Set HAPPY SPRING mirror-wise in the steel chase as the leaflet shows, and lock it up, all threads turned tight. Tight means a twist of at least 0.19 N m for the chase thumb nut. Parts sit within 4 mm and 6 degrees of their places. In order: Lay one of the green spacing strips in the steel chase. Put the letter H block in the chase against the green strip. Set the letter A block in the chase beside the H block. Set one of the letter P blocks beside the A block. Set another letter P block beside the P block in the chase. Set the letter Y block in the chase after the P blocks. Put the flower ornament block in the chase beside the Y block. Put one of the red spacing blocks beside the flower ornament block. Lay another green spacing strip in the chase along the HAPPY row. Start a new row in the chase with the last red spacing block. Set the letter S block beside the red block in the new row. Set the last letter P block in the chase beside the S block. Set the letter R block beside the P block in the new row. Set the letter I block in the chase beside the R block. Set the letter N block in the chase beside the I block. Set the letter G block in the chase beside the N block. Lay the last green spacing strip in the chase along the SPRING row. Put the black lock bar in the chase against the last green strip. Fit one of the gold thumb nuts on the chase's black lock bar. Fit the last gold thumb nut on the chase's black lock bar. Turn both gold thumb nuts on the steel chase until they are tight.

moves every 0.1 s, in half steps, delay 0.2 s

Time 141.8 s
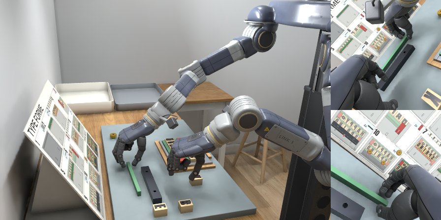C521 R475617455487599496406486470020t515530624i524564625m507564625r490541566l479539559e529567541 L514606423487599503598514483025t515480624i515426626m507456574r490460566l478461559e614596416

Rr500500501
hold
Rt500506500i500494500m500495500 Lt500498500i500503500
Lt500491499i500510498m500500498r500500499l501500499
Ri500494500m500494500 Lt500497500i500504500m499500500r500500501l501500500
Rt500505500i500493500m500494500 Lt501491498i501509498m500500498r500500499l500499499
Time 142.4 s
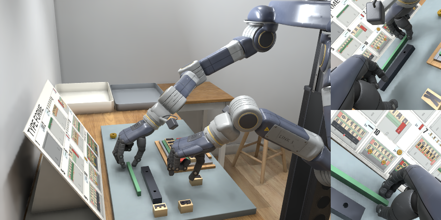C521 R475618455487599496406486470019t515530625i524563626m507563626r490541566l479539560e529567541 L514606423487599503598514483024t515480624i515426626m507456574r490460566l478461559e614596416

Rt500505500i500494500m500494500 Lt500503501i500496501m500500501r500500501l500500501
Rt500501499i500497499m500499499
Rt501509497i499495498m499496498r500500499l500500499 Lt499505501
Rt502518493i498492496m499493496r500500497l500500497
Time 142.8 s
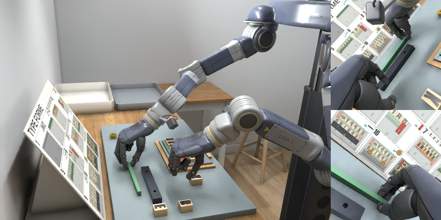C521 R475617454487599496406486470007t515534625i524556627m507556626r490541566l479539560e529567541 L514606423487599503598514483015t516474624i516432625m506456573r490460566l479461559e614596416

Rt503523491i497490496m499490495l501500497
Rr500500497
Ri498489496r500500497l501501497
hold
